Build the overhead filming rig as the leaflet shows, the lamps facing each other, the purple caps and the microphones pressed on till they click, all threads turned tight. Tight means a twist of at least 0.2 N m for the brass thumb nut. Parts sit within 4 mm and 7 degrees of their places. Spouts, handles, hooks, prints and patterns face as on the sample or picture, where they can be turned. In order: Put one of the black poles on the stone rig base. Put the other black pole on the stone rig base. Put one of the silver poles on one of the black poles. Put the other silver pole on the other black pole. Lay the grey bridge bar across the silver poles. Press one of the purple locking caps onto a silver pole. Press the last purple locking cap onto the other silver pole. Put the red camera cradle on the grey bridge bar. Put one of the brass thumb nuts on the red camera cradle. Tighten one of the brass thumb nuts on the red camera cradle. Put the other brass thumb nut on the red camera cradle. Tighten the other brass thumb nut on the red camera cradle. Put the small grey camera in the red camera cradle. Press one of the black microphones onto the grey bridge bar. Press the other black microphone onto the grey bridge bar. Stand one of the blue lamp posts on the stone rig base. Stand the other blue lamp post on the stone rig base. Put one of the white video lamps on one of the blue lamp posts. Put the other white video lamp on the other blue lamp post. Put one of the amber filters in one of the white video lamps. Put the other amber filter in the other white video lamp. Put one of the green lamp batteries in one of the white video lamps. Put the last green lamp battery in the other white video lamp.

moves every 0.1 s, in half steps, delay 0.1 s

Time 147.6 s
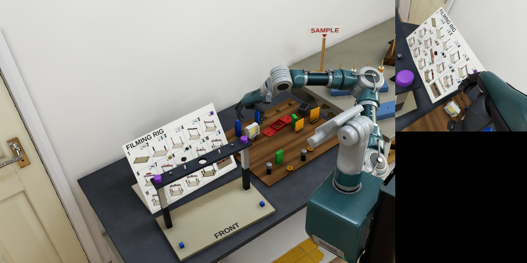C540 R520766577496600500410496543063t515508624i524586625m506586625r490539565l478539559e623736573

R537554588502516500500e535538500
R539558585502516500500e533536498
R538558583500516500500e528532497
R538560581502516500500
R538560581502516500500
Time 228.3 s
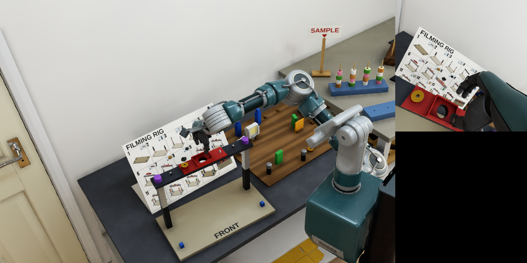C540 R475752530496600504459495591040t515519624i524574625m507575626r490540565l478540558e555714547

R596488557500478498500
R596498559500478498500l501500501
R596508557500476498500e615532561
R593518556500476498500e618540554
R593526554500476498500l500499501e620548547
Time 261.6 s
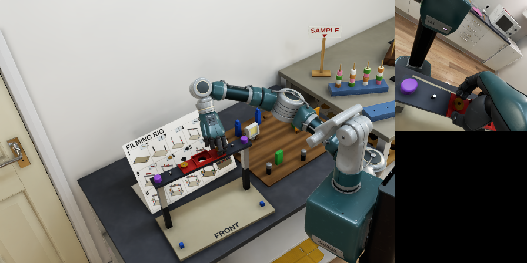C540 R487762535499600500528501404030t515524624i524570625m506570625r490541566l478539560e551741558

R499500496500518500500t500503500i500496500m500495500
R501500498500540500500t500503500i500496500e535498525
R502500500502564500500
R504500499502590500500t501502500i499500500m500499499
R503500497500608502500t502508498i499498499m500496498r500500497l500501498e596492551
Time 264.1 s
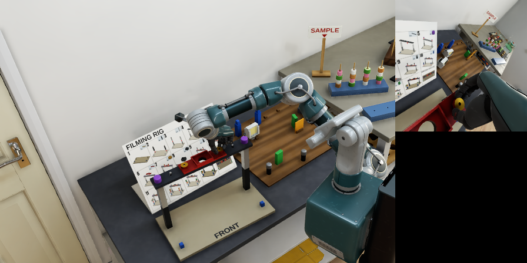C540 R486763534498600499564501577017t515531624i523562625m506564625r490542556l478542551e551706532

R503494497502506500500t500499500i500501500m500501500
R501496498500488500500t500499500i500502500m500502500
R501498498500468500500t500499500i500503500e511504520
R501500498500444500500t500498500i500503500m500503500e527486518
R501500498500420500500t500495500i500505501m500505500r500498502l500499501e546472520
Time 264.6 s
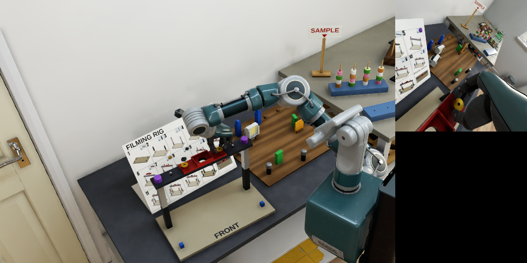C540 R486762534499600500568501573022t515528624i524564625m506566626r490542556l478542551e550707533

R503498497500400500500r500498506l501498505
R503500497500388500500l500499503
R502500500500384500500l500499502
R502500500500384500500i500501500r500500502l501498503
R501500498500384500500r500500502
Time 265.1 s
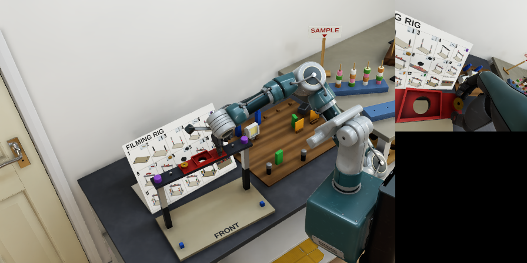C540 R487762534499600499490500599031t515523624i524569626m506571626r490540562l478540555e565703544

R501500498500382500500r500500502e579544580
R501500498500382500500r500500502l500500502
R501500498500386500500r500500502
R501500498500390500500e543574562
R500500498498392500500l500501501
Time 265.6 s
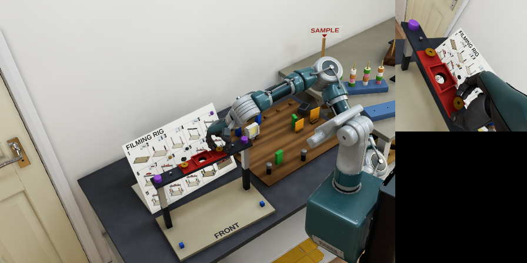C540 R487762534500600500410500544032t515523624i524570626m506571626r490540565l479538559e583715563

R498500499498394500500e497600548
R498502499500392498500e470616540
R498504500500390498500r500500501
R500502498500384498500
R500498498500382500500
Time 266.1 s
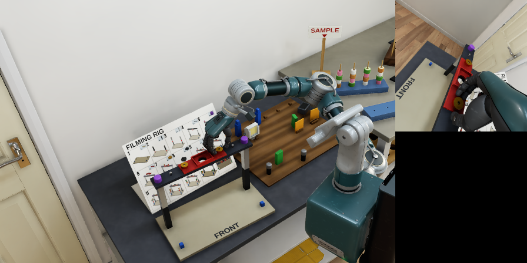C540 R487762535500600501411500454032t515523624i524570626m506571626r490540566l479539560e580738573

R499498496500382500500e411528470
R497500497500382500500e407504456
R499500496500384500500
R499500496500400500500e417486444
R499500496502422500500e437476449
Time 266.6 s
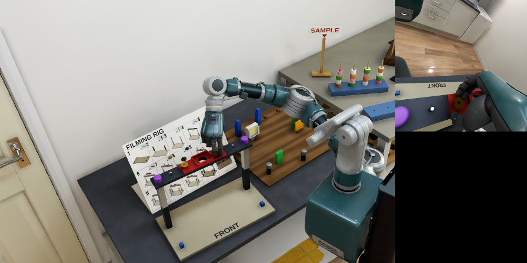C540 R487762535499600500492500400032t515523624i524570626m506571626r490540566l479539560e559744565

R501498498502454500500
hold
R502500500
hold
hold
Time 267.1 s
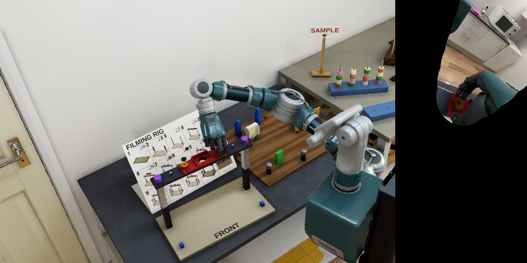C540 R487762535499600500528500404032t515523624i524570626m506571626r490540566l479539560e551741559

R499500496502500500500t500505500i500494500m500494500
R501502498502502500500
R501502498502506500500i500494500m500494500
R501502498502516500500t500504500m500496499
R501500498502540500500t500502499i500498499m500498499e532498523
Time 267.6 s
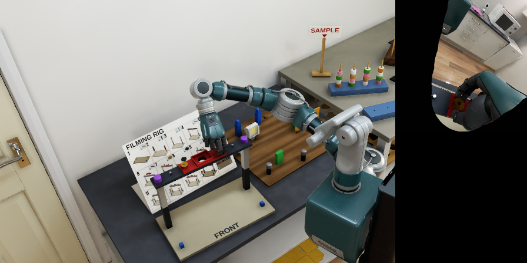C540 R487762535500600501527501404022t515527624i524565626m506565626r490540566l479539560e552741559

R501500498500566500500t501506498i499496498m500496498r500500498l500500498
R503500497500590502500t501511497i499495498m500494498r500500497e582496550
R501500498500608502500t502513497i499495499m499493498l501500497
R501498498500618502500t502513496i499495499m499492497r500500497e600480542
R501498496499620502500t502513496m499491496r500500497l501501497
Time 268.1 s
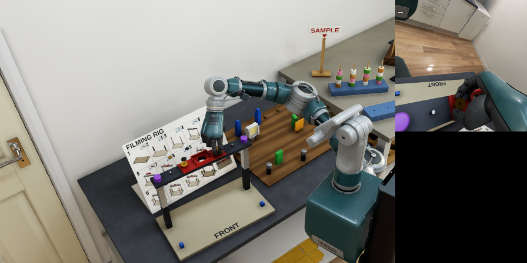C540 R487762535501600502468502405018t515530623i523562625m507564625r491540564l479539558e567740568

R501498496500616502500t502514496i499493498m500490496e585452513
R501498496500614502500r500500497l500500498e571430495
R501498496500612502500l500500498e552414477
R501500496500610502500r499500497l500500498
R501500496500608502500
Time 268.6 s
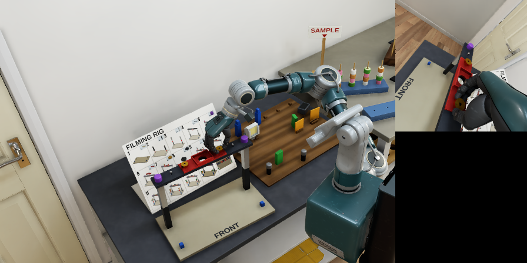C540 R487762535501600500403501476017t515531623i523561625m507564625r491540560l479540554e586726570

R499498496500608500500r500501498l500501498e483418445
R499498496500612500500
R499498496502616500500t501512497i499495499m499491497
R499498496502618500500t501510497m499492497r499501499l500501499e431438416
R500498498500620500500t501508498i500496499m499493498
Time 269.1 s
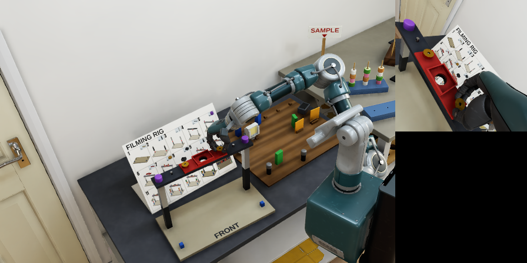C540 R487762534500600499424501565017t515531624i523561625m507564625r491541557l479541551e581706556

R500498498500620502500t500507498i500497499r499501499e418468413
R500500498502618500500m500494498r500502499
R499498496502618500500t500507498i499498499
R499498496500618500500m500495498
R499498496500608500500e424550481
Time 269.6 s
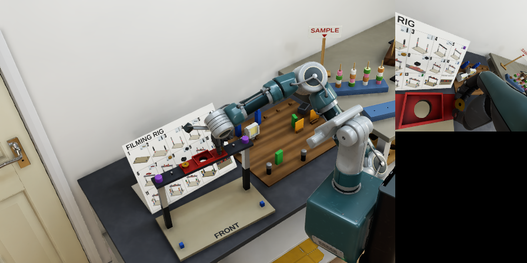C540 R487762534499600499517501599018t514529624i524561625m506563626r490543556l478542551e561700536

R500498498500590500500t501510498i500497500m500494498
R500498500500562500500t501505499i500498500m500496499
R501496498502530500500t500499500i500500499m500499500e483508488
R503496497500504500500i500501500m500501500
R501498498500486500500t500498500i500502500e504502507
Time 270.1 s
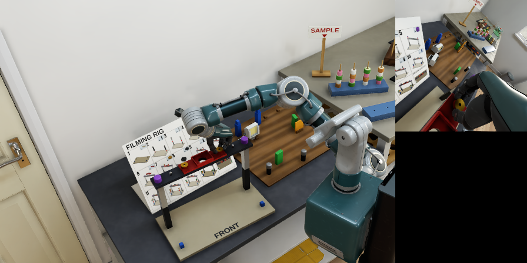C540 R486762534498600500575501567019t514529624i524561625m506564626r490543556l478542551e548708532

R502500500500466500500t500498500i500503500m500502499
R501500498500442500500t500497500i500503500m500503500e528484516
R501498498500418500500t501496500i500506500m500505500r500499504l500499503
R503498497500398500500t501496500m500504500e562474537
R503500497500388500500t501498500i500504500r500498507l501498506
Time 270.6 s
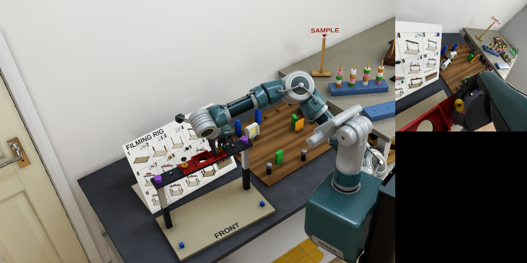C540 R486762534499600499545501589027t514525624i524566625m506568626r490543556l478541551e554705535

R503500497500384500500l500499504
R501500498500384500500r500500503l500500503
R502500500500384500500r500500502l500500502
R502500500500384500500r500500502
R501500498500382500500
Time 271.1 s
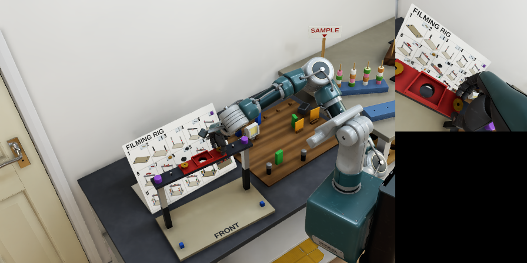C540 R487762534500600499450501586032t515523624i524570625m506570626r490541563l478540557e573706552

R500500498500384500500r500500502l501500501e560570570
R500500498498386500500r500499501
R500500498498390500500
R500500498498392500500l500499501e491610549
R498502500500392498500e463612535
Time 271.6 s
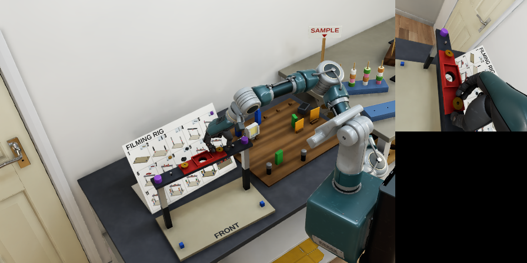C540 R487762534500600500400500505032t515523624i524570625m506570626r490540566l479540559e586724569

R499504502500388498500
R500502498500384500500
R499498496500382500500
R499498496500382500500e414516467
R497500497500382500500
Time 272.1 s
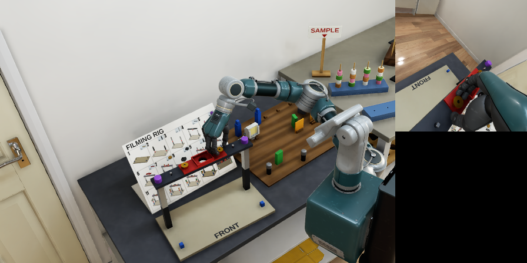C540 R487762535500600501439501421032t515523624i524570625m506570626r490540566l479539560e572744572

R499500496500386500500e407492444
R499500496501402498500
R500498498502428500500e441472452
R501498498502462500500
hold
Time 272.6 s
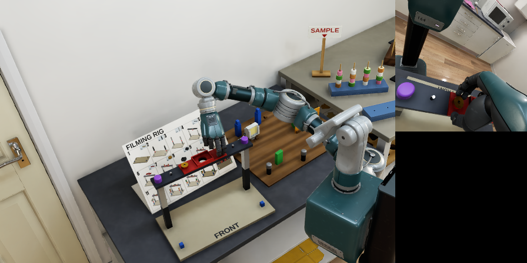C540 R486762535500600500523500403032t515523624i524570625m506570626r490540566l479539560e552742560

R501500498502498500500
hold
R499500496m500498500
R501500496t500504501i500496501m500494500
R503502493
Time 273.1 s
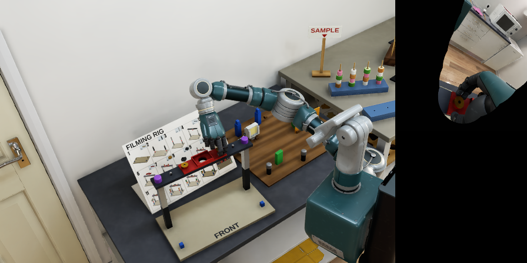C540 R487762535499600501528501404032t515523624i524570625m506570626r490540566l479539560e551740558

R503502493500506500500t500504500i500495500m500495500
R501502496500512500500t500503500i500498500m500499500
R501500498500532500500t500506499i500496499m500497499l500501499
R501500498500556500500t501511497i499494498m500494497r500500497l501500498e549500534
R501500498500584500500t501508498i499495499m500495498l501500497
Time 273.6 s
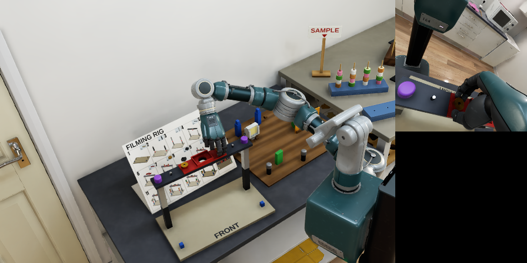C540 R487762535500600501519501402021t515528625i524565626m506565626r490540566l479539560e554741561

R501498498500604500500t501508498r500500497l501500497
R501498498500616502500t502509498m499495498r500500497e597484545
R501498498500620502500t502511497i499495499m499494498r500500497l501500498
R503498495500618502500t502512496i499495498m499493497r500500497l500500498e591454518
R501498496500614502500t502513496i499494498r500500497l500500498e574438501
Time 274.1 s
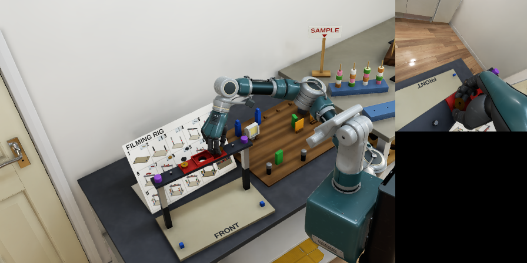C540 R487762535501600501437501422018t514530624i523563625m506564625r490540561l479539556e575738571

R501498496500594502500t502513496i499493498m500491497l500500498e553432487
R499498496500566502500t503515496r500501498l500501498
R500498498500546502500t502513496
R500498498500538500500t502510498i500495499m500493498r500501498l500501499
R501498498500536500500i500496499m500494498r499501499l500501499
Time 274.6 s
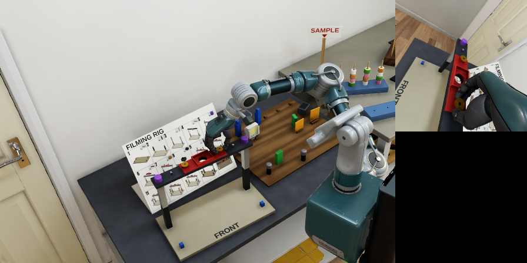C540 R487762534500600500402500483017t515530624i523562625m506563625r491540558l479540552e587725570

R501498496502534500500t502509498e503470485
R501498496502538500500t502507498i499497499m500495498r499502499l500501499
R501498496502560500500t502506499i499498499m500496499
R499500496500586500500t501504499r500501501l500500501e476436452
R499500496500606500500t501505499r500500502
